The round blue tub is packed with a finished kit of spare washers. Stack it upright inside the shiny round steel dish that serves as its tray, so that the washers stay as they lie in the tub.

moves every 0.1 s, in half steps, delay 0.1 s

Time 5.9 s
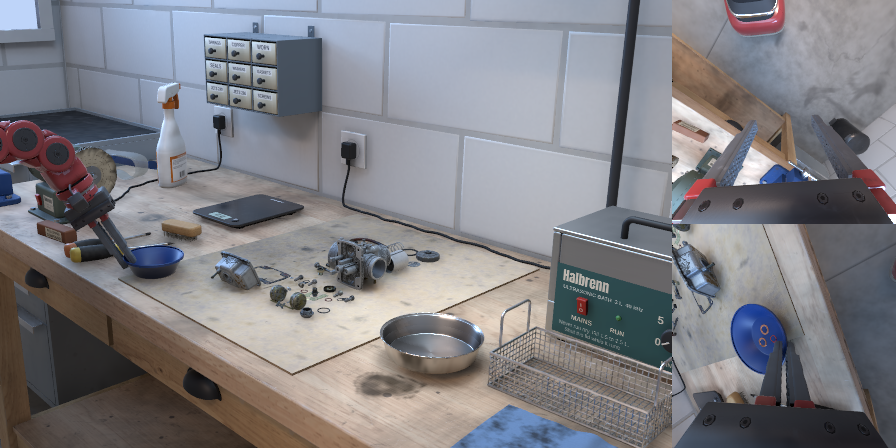C518 R405627592547587510415548481005e336581555 L267581627500600500400500503080e250519582

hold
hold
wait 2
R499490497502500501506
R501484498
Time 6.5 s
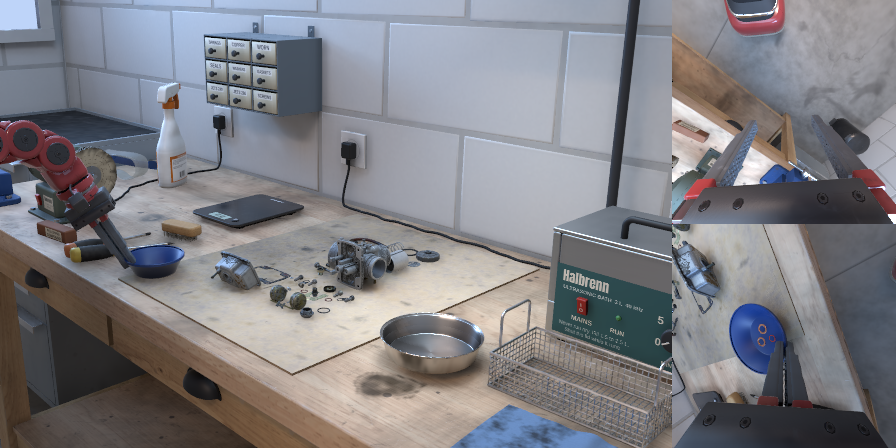C518 R405627593547588510415548481002e337581555 L267581627500600500400500503080e250519582

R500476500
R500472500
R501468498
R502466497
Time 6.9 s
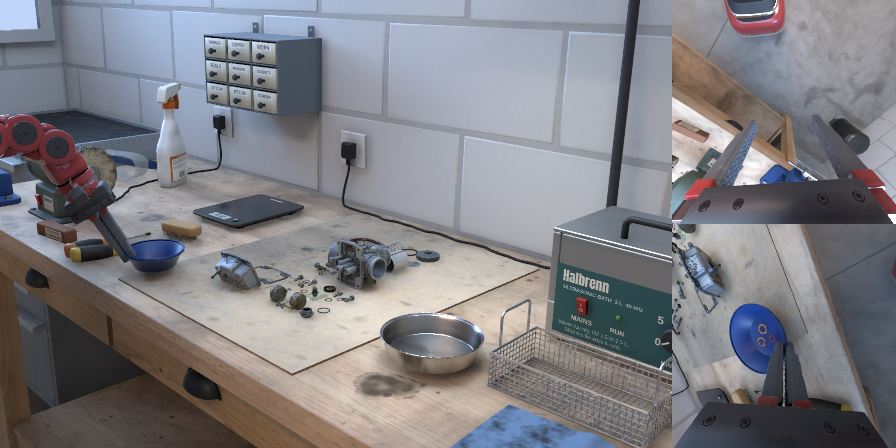C518 R405624593547588511414548481002e337580556 L267581627500600500400500503080e250519582

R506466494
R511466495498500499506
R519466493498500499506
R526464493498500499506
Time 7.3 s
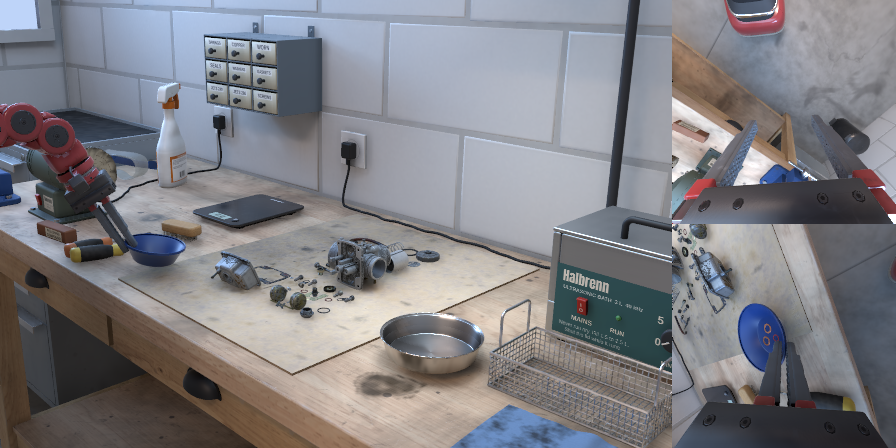C518 R406619592547588510414548481007e337577557 L267581627500600500400500503080e250519582

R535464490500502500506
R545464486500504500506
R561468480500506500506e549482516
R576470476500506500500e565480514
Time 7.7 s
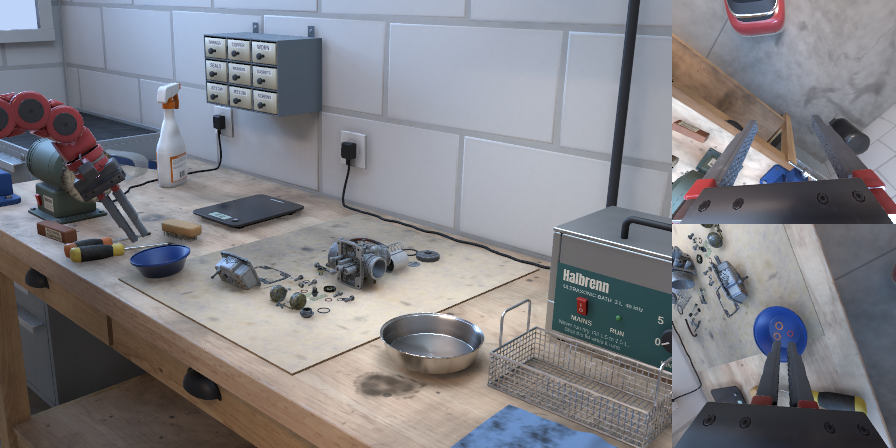C518 R412613591547588510414548482006e342574560 L267581627500600500400500503080e250519582

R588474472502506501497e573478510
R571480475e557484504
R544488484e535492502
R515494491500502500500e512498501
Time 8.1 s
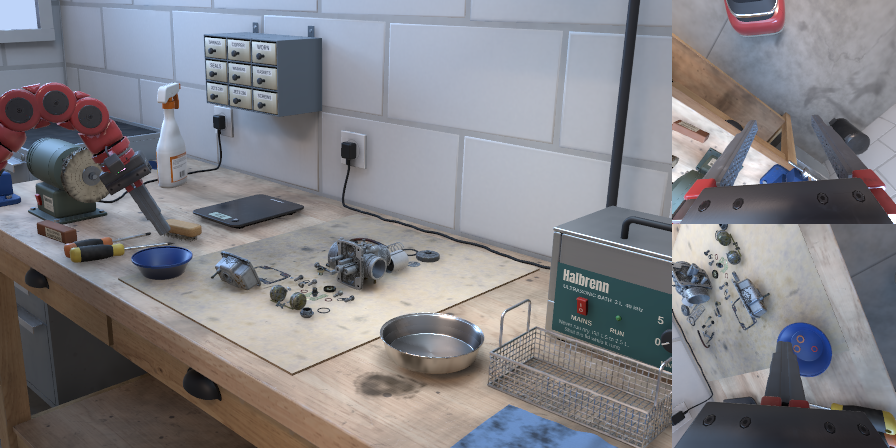C518 R424610587547588508414548485000e352571562 L268581627500600500400500503080e250518582

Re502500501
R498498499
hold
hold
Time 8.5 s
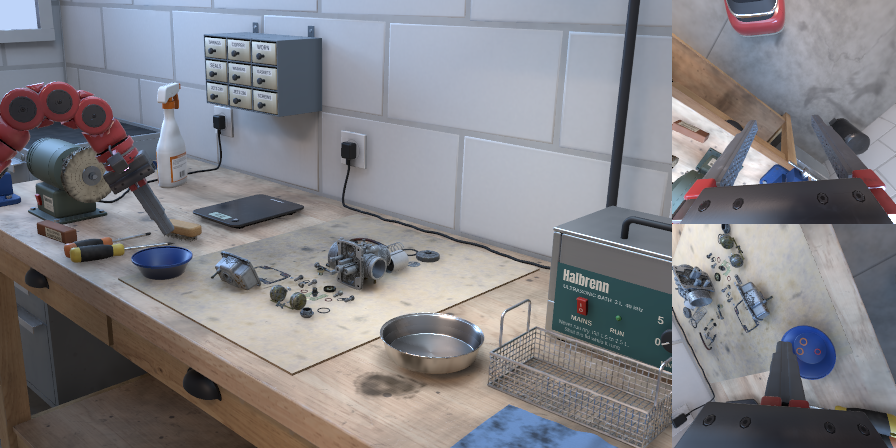C518 R426609587547588508413548485000e354571562 L267581627500600500400500503080e250518582

R486502500497498498508
R468506501492494497512
R440514504484490495500
R422518506478488493514
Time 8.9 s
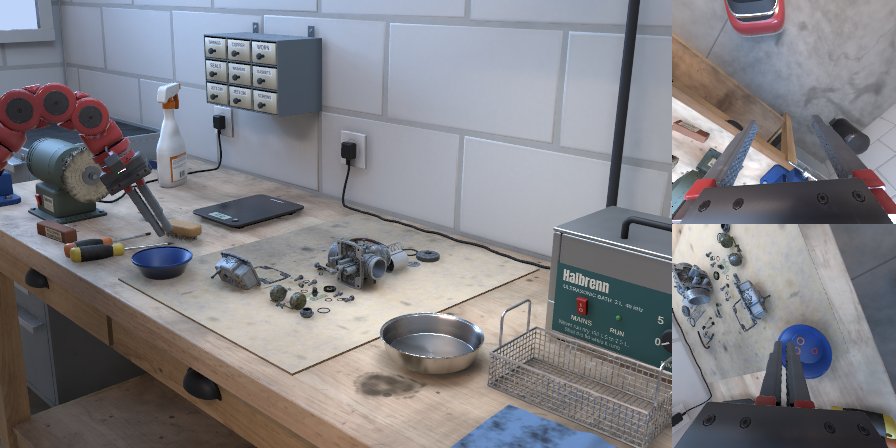C518 R423610587548588506414548483011e352571562 L268581627500600500400500503080e250519582

R410522510475486491500
R410522510475484491506
R422520509480486494500
R442516505484490495500
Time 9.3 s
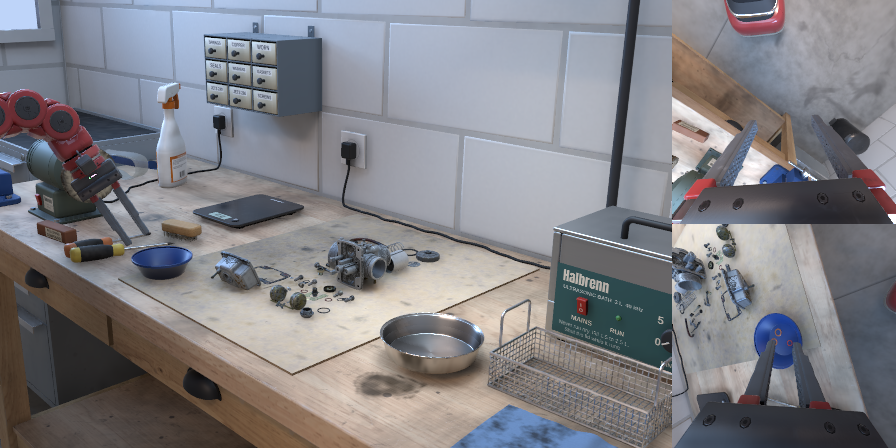C518 R409614589552585499418549469025e341575561 L267581627500600500400500503080e250518582

R465508503
R484504499
hold
hold
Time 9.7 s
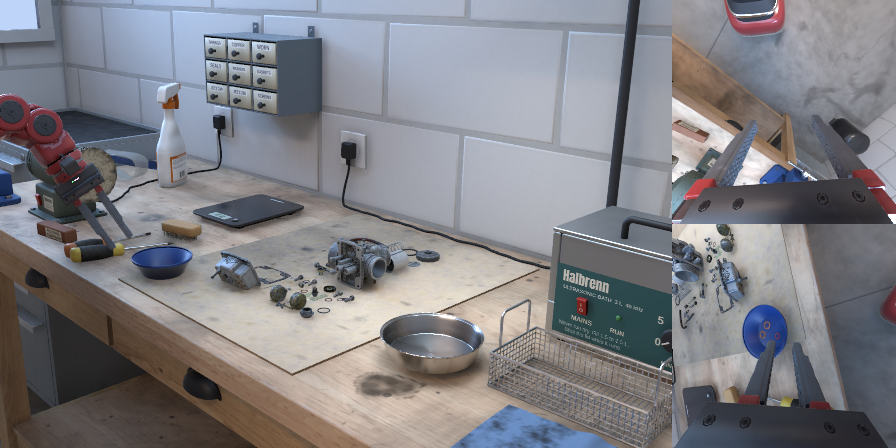C518 R403615590554584496421549464025e334577560 L267581627500600500400500503080e250519582

hold
R511514498499500502500
R521532497
R534550496
R538558494500498500500
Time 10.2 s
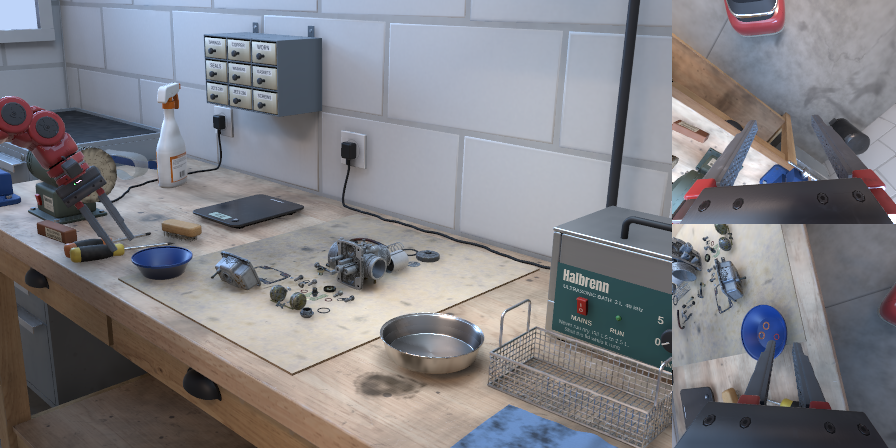C518 R404618590553585496420548464025e336578560 L267581627500600500400500503080e250519582

R532548495
R522534495e519514493
R513516499e511504498
hold
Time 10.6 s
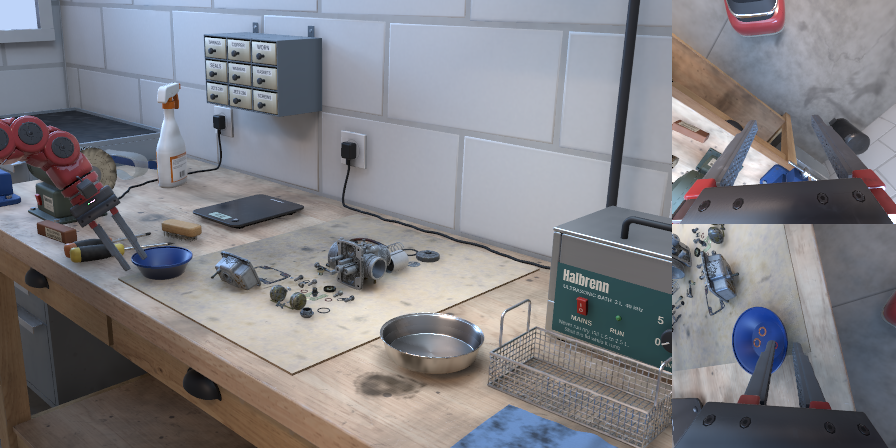C518 R409626589553585496420548463025e340583558 L268581627500600500400500503080e250519582

R501500498
R499498497500500500495
hold
hold
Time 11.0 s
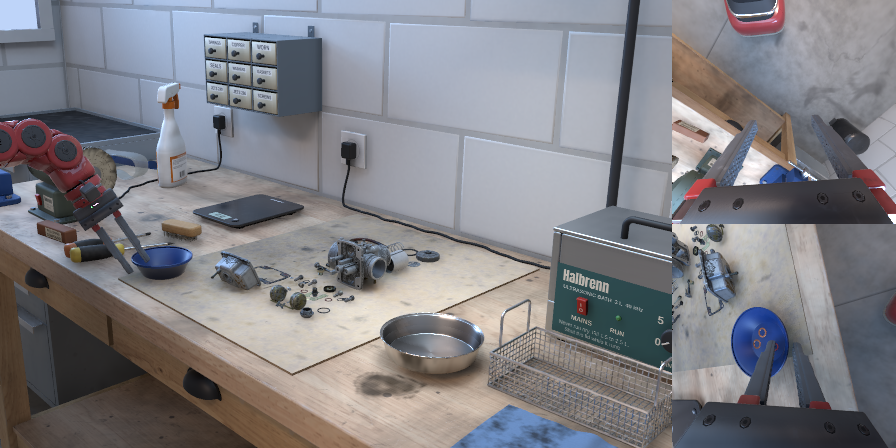C518 R410627589553585496421548463025e340583558 L267581627500600500400500503080e250519582

R499498497500500500495
hold
R499498497500500500495
hold
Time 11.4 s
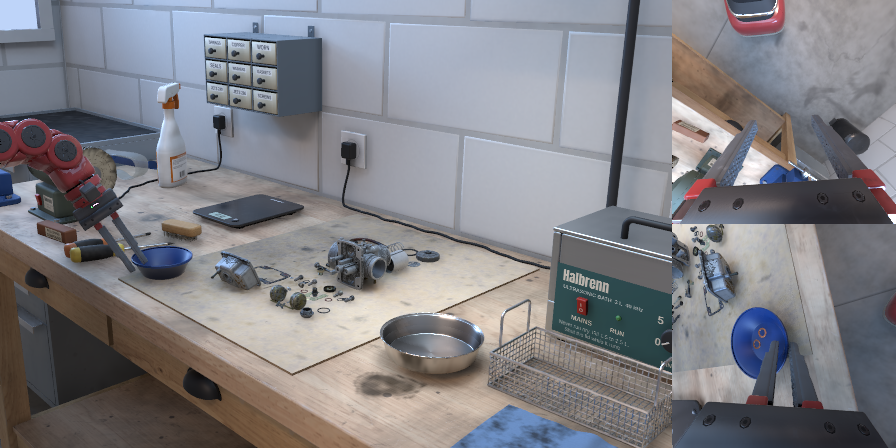C518 R410627589553585496420548463015e340583558 L268581627500600500400500503080e250519582

R499498497500500500497
hold
R501498498500500500497
hold
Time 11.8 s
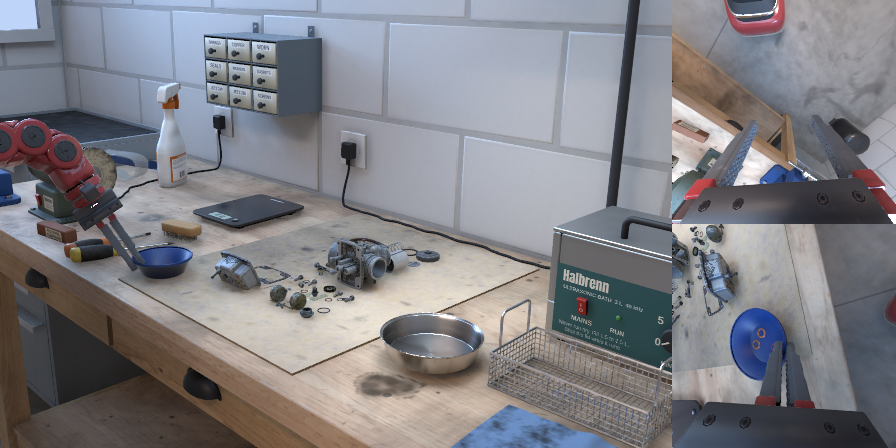C518 R410627589553585496420548463005e340583558 L267581627500600500400500503080e250519582

hold
R498498499500500500505
hold
hold
R501498498
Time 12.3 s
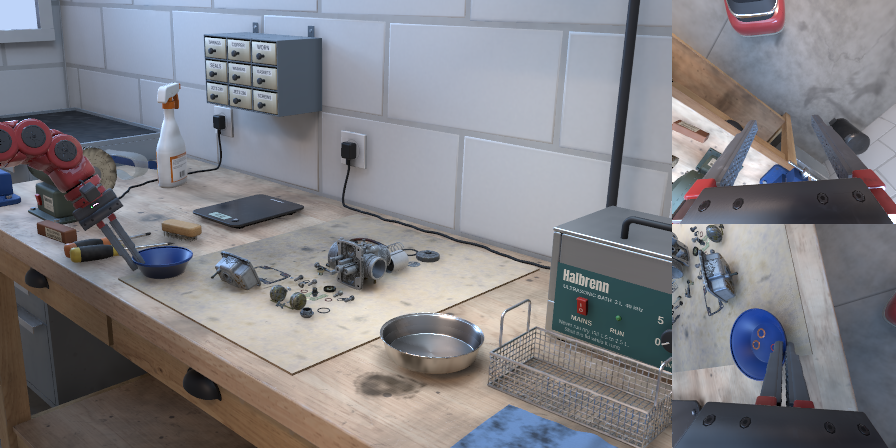C518 R410627589553585496420548463004e340583558 L267581627500600500400500503080e250519582

hold
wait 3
R499490497
R499484497
R499474497
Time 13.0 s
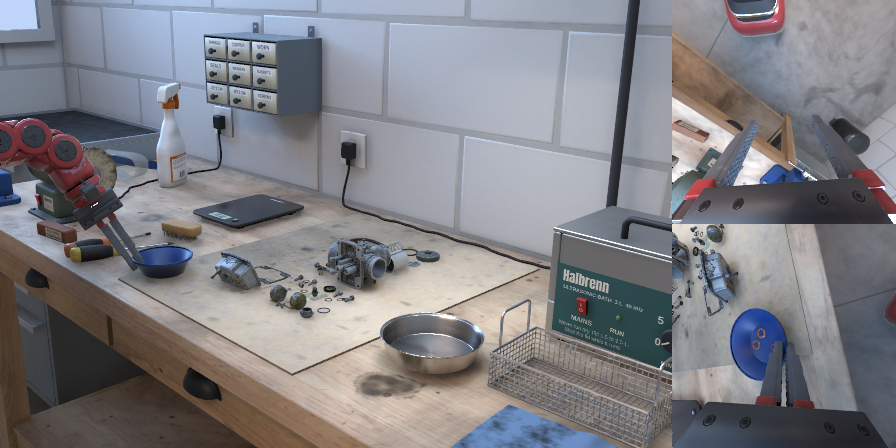C518 R410627589553585496420548463004e340583558 L267581627500600500400500503080e250519582

R501468498
R504462498
R508458498
R515456495e507470514
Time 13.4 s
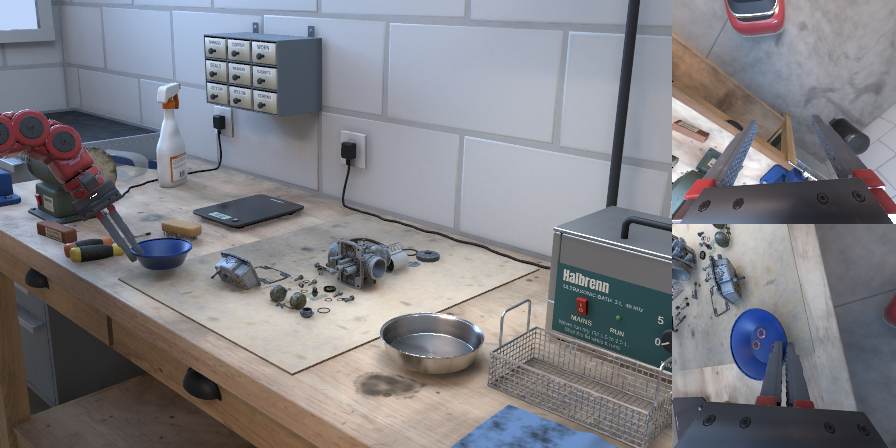C518 R410622589553585496420548463004e340581559 L267581627500600500400500503080e250519582

R522456493e516468513 Le502496504
R535456487500504500500
R553456482e542470516
R574458475500506500500
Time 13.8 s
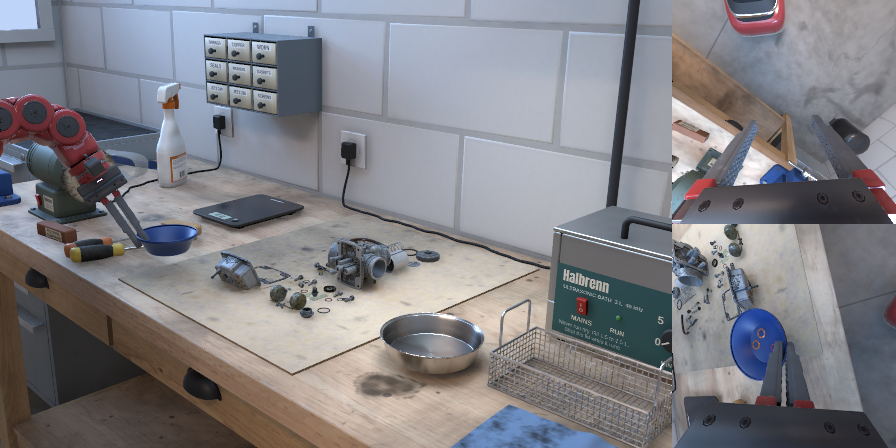C518 R414615588553585495420548464004e342576561 L268581627500600500400500503080e250518582

R595462469500506500500
R602468465503508499500
R602478462503508499500
R595488462503508499500
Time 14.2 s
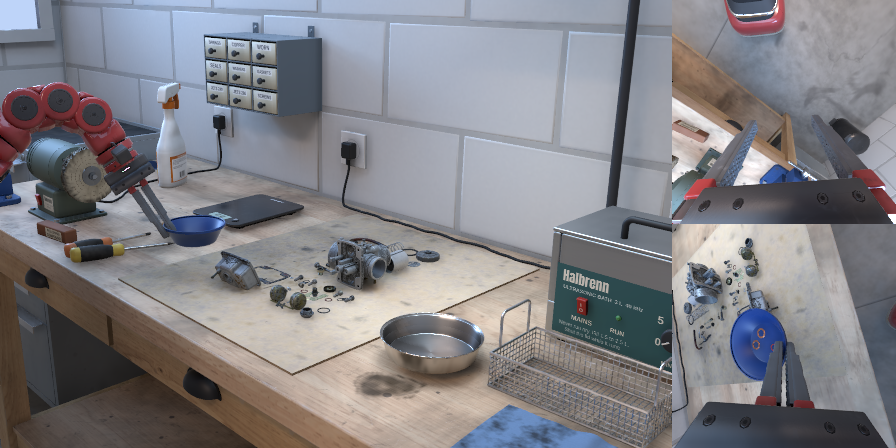C518 R429609584553585493419548467004e354572564 L267581627500600500400500503080e250519582

R590492461501508498500
R586494461501508498500
R583496461501508498500e575494487 Le502500504
R582496459500508500500e573488481
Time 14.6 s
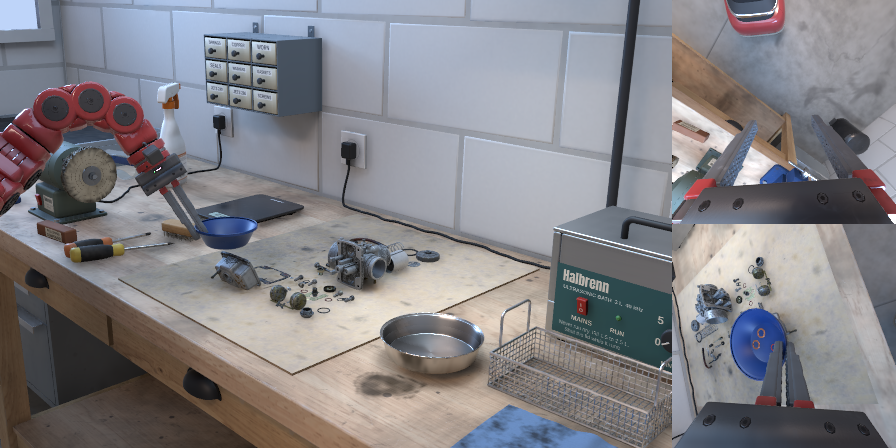C518 R442609578552585491417548471004e367572563 L268581627500600500400500503080e250519582

R581496457500508500500e573484481
R580496455503508499500e574488479
R579496454503510499500
R577496453503510499500
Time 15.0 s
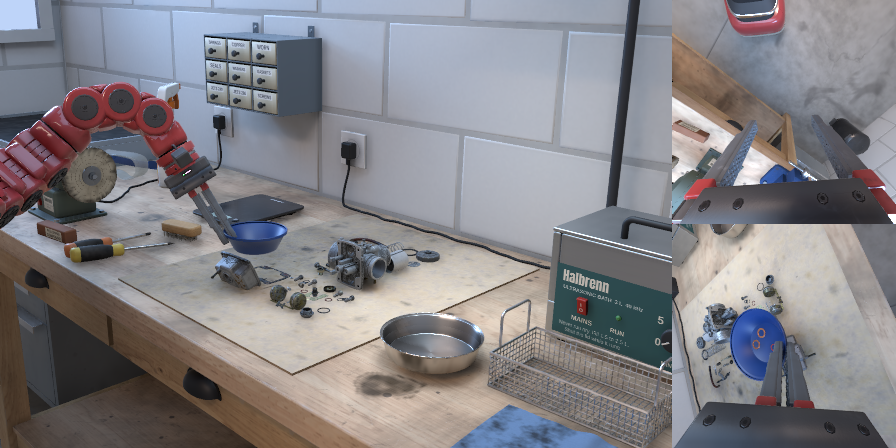C518 R457608571552585488416548475004e379570560 L268581627500600500400500503080e250519582

R577496453501510498500
R575498449501510498500
R574498446500510500500
R571498446502510501500
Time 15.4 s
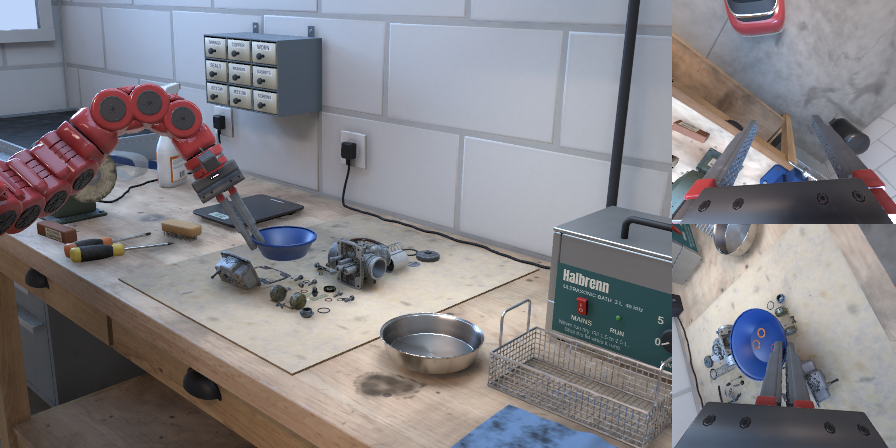C518 R470608563551585486415548480004e392570556 L268581627500600500400500503080e250519582

R572496445502508501500
R571496444503510499500
R568496444501508498500
R565498442501510498500
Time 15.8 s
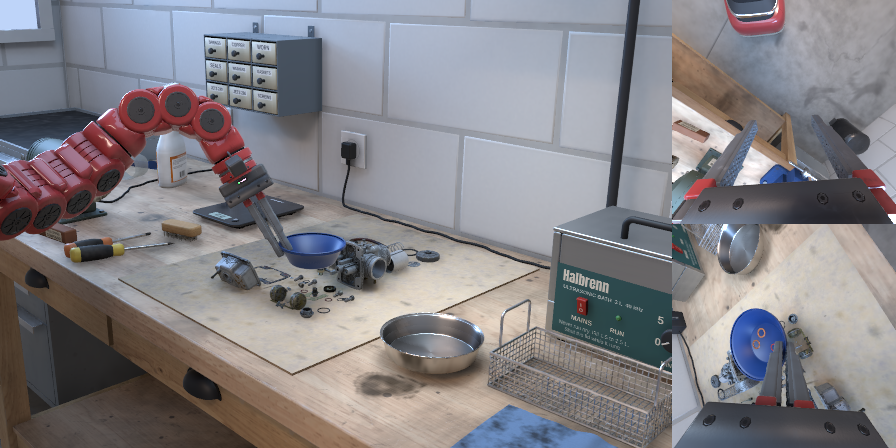C518 R482608554550585483413548485004e404569550 L268581627500600500400500503080e250519582

R562498443501508498500
R562496443501508498500
R560494442501508498500
R557494442501508498500
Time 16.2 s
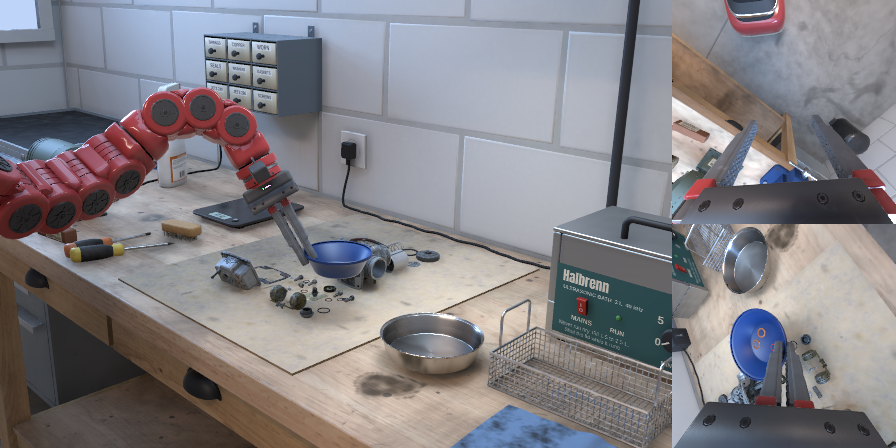C518 R492609545549585481413548490004e415568543 L268581627500600500400500503080e250519582

R555496443501508498500
R552498443501506498500
R549496444501506498500
R545494446503506499500
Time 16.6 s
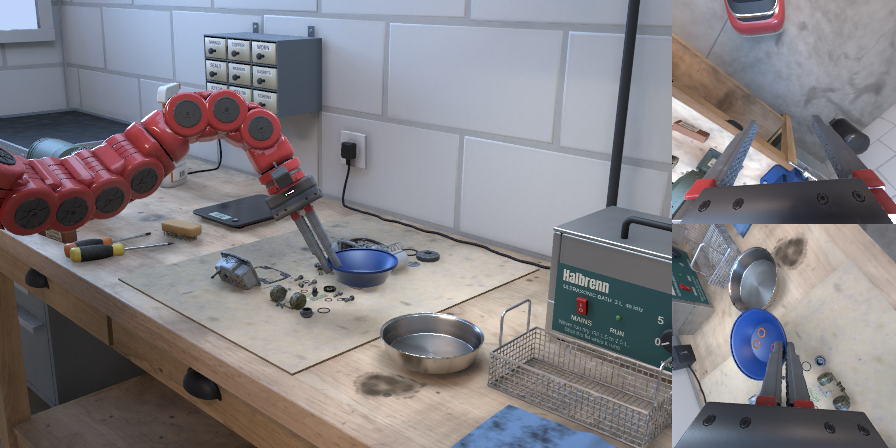C518 R501609537548585479413548493004e424567536 L268581627500600500400500503080e250519582

R541496448
R539498449500504500500
R538498450500504500500
R535496454501504498500
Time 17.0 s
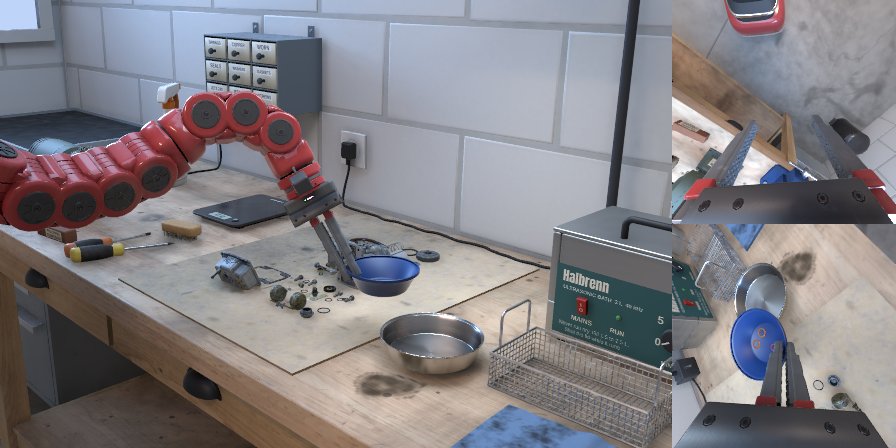C518 R508609529548585478412548496004e431564528 L268581627500600500400500503080e250519582

R534496455501504498500
R531498456501504498500
R528498461
R522498467
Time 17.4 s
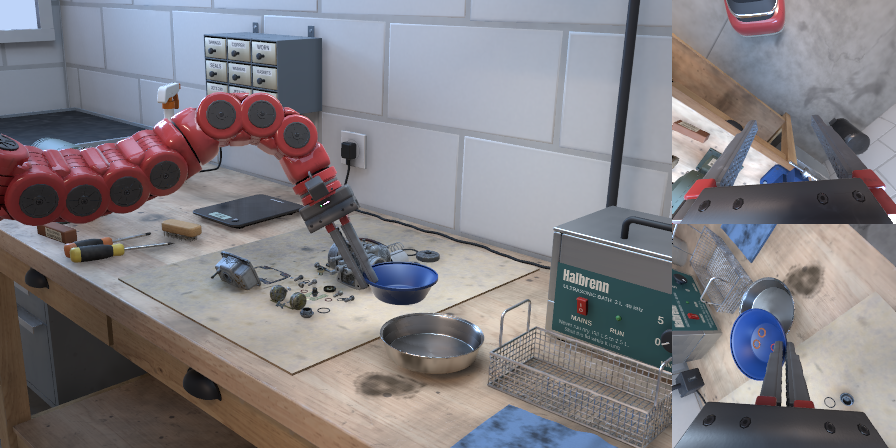C518 R515609521547585477412548499004e436562523 L268581627500600500400500503080e250519582

R516498472500502500500
R508498481
hold
R499496497
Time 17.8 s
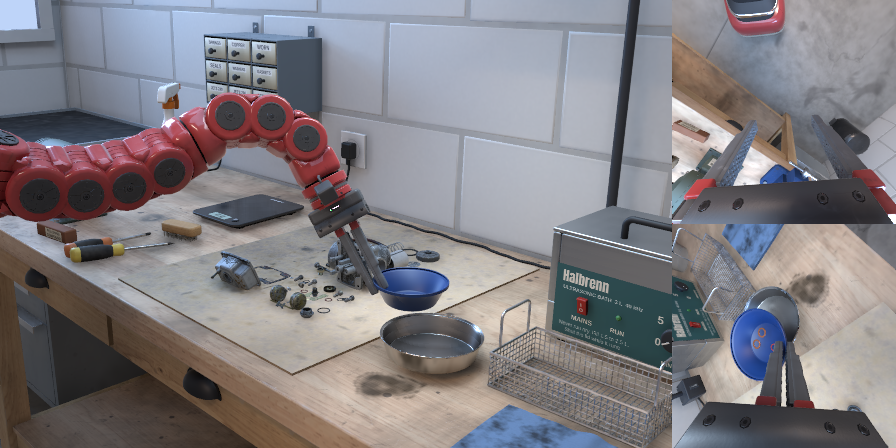C518 R518609517547585476412548500004e439561519 L268581627500600500400500503080e250519582

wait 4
R496496499
hold
hold
R497496498
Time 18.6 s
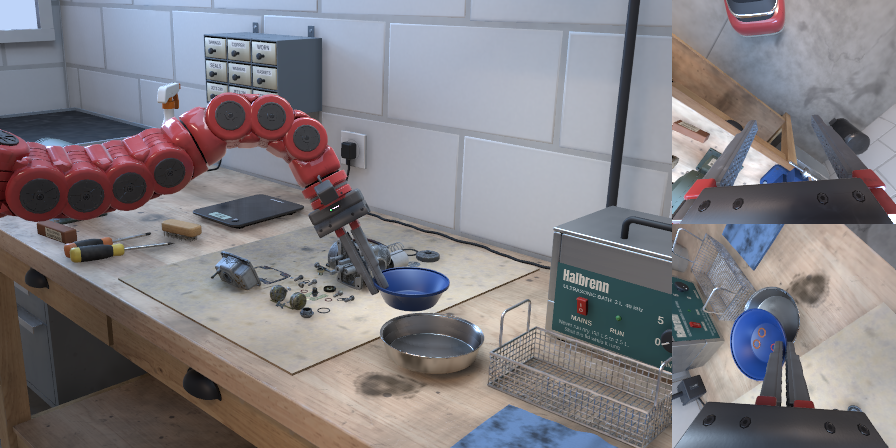C518 R518609517547585476412548500004e439561519 L268581627500600500400500503080e250519582

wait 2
R503496492
R507496486
R514496478
R518496476e515482477
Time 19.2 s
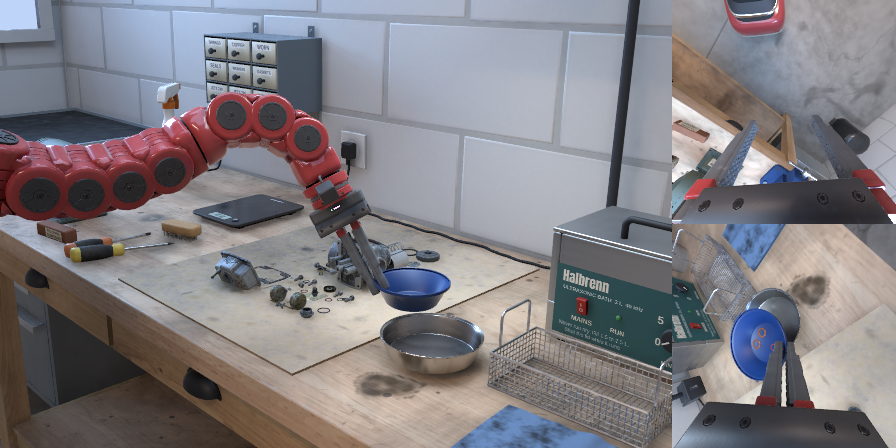C518 R518609516547585476412548500004e439561518 L268581627500600500400500503080e250519582

R519498474501500498500
R519500474
R515504477
R514504478
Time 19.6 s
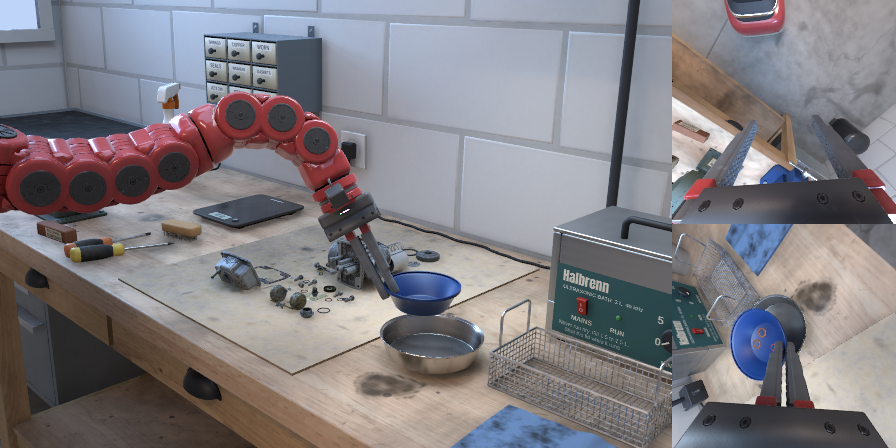C518 R522609512547585476412548500004e442558515 L268581627500600500400500503080e250519582

R514506483
R513510484
R509514487
R506518487501502498500
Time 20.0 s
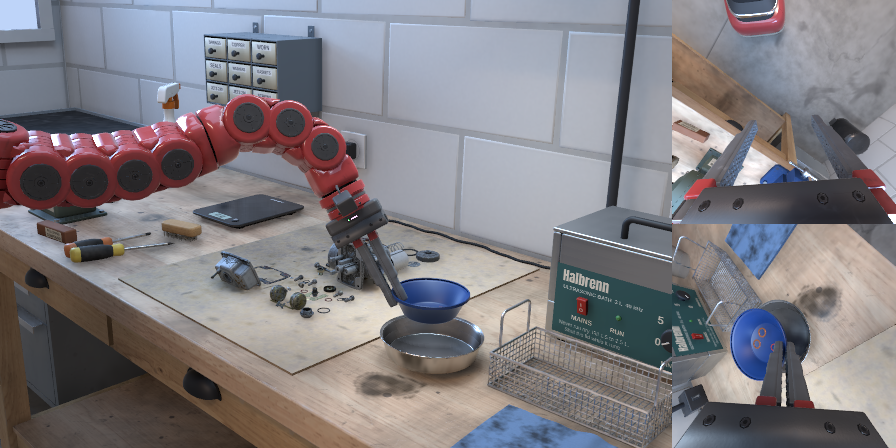C518 R524611509547585476413549500004e444557512 L268581627500600500400500503080e250519582

R504522491
R503526492
R502528494
R499530497
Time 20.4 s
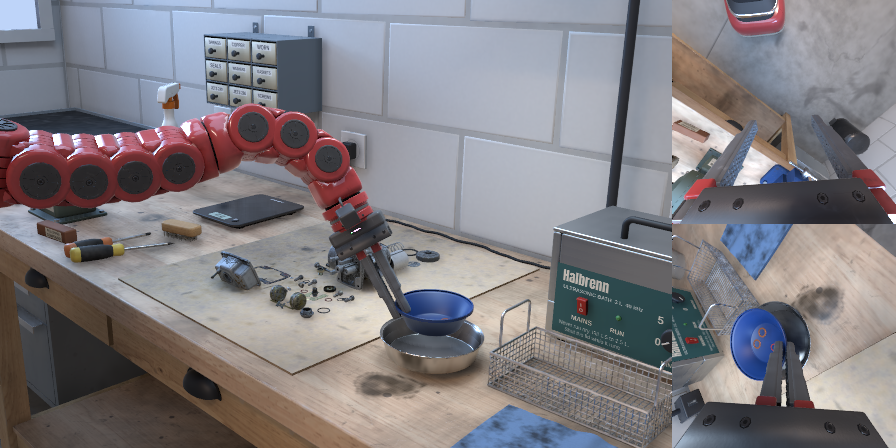C518 R525615508547585476413549501004e445558511 L268581627500600500400500503080e250519582

R498532496
R497532498
R498528496
R498522499
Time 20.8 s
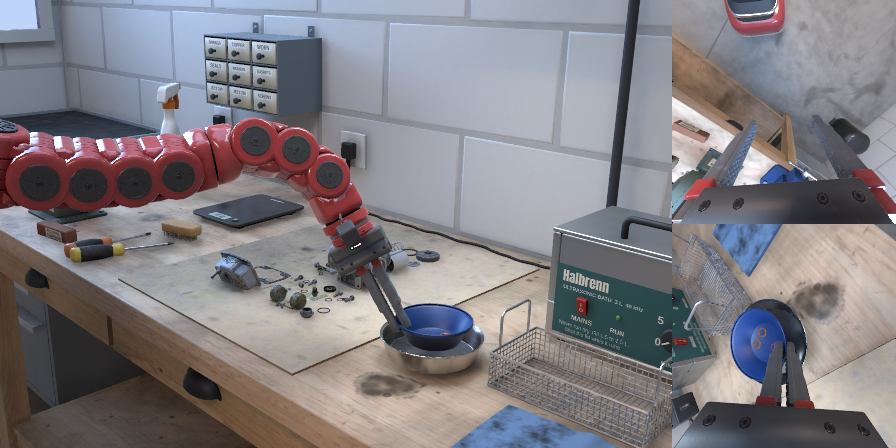C518 R525621508547585476413549501004e445561511 L268581627500600500400500503080e250519582

R498514499
R498508499
hold
R499500497500500500510
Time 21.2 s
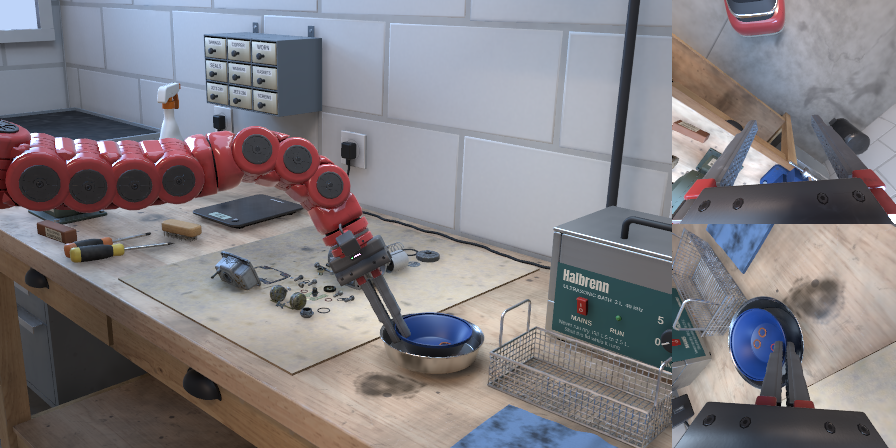C518 R526624508547585476413549501004e445562511 L268581627500600500400500503080e250519582

R498498499500500500508
hold
hold
hold
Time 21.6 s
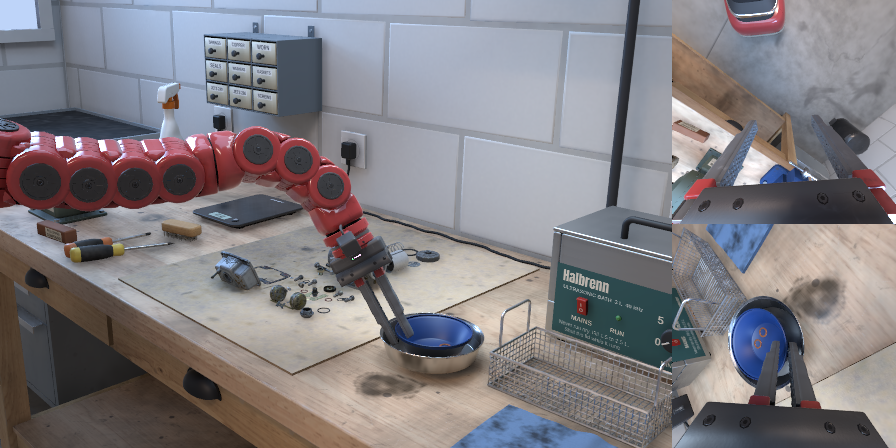C518 R526625508547585476413549501012e445562511 L268581627500600500400500503080e250519582

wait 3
R495490497
R492482497
R485470497
R482458498
R468438498
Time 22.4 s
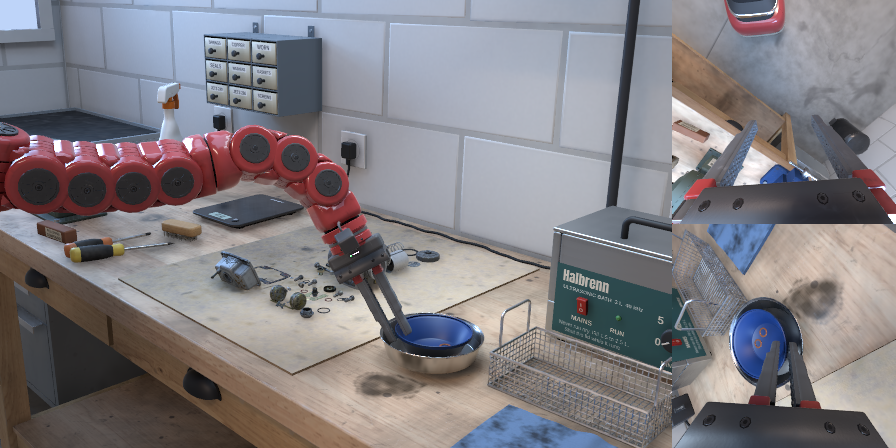C518 R525623508547585476413549501012e444563511 L268581627500600500400500503080e250519582

R456418495500500500540
R438402495500500500540
R428398489500500500540
R429412491499500502540
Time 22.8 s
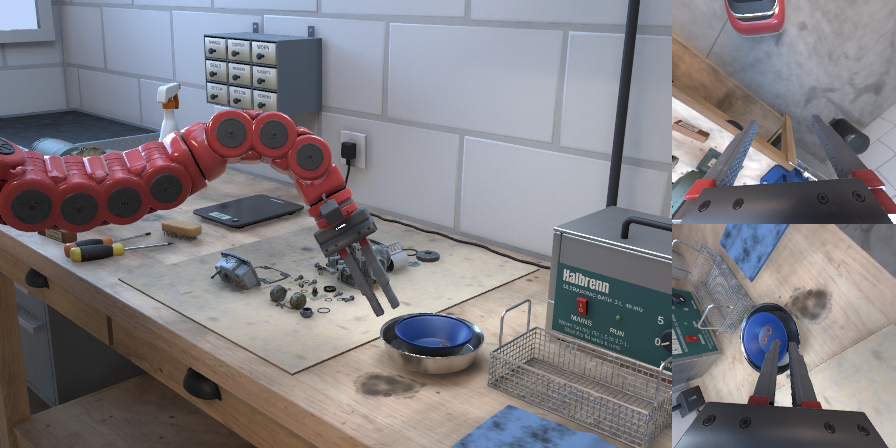C518 R519611507548584476413549500021e439565513 L268581627500600500400500503080e250519582

R442430490499502502540
R461458494499502502531
hold
R492492497
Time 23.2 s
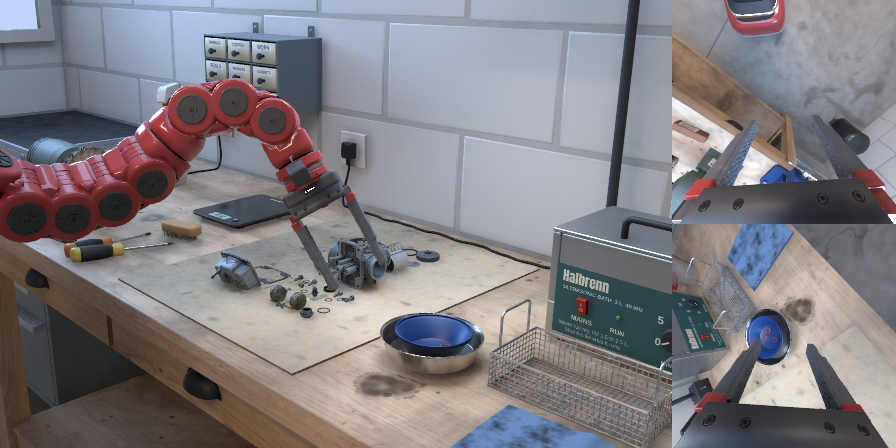C518 R509599506548584477413550501074e433564518 L268581627500600500400500503080e250519582

hold
hold
hold
hold
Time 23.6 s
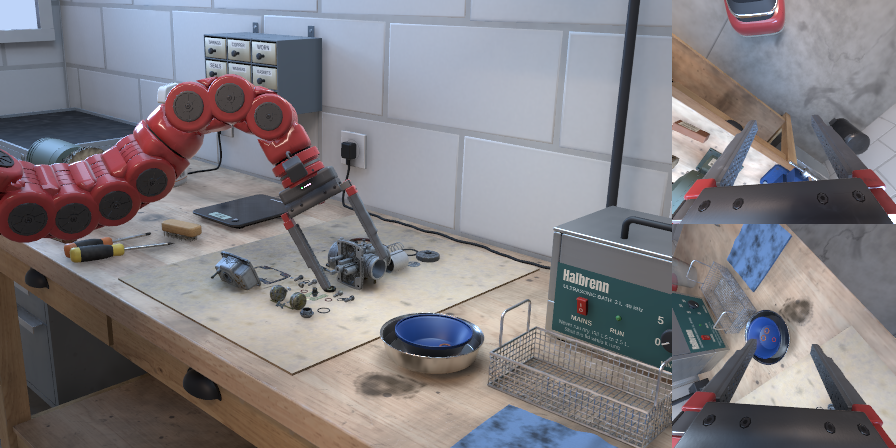C518 R508598506548585476413549501080e433563519 L268581627500600500400500503080e250519582

hold
hold
hold
hold
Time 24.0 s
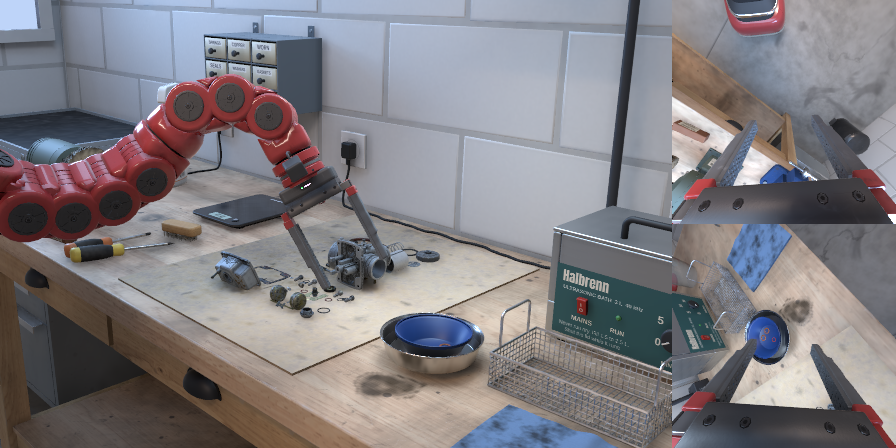C518 R508598506548585476413549501080e433563519 L268581627500600500400500503080e250519582

hold
hold
hold
hold
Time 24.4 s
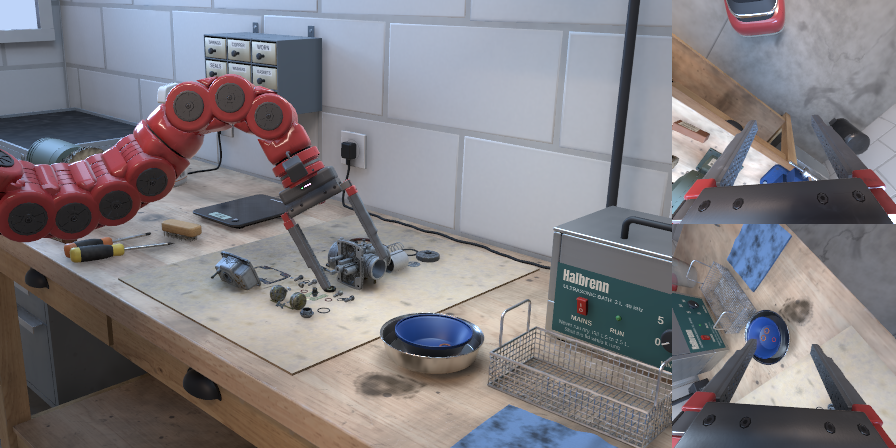C518 R508598506548585476413549501080e433563519 L268581627500600500400500503080e250519582

done
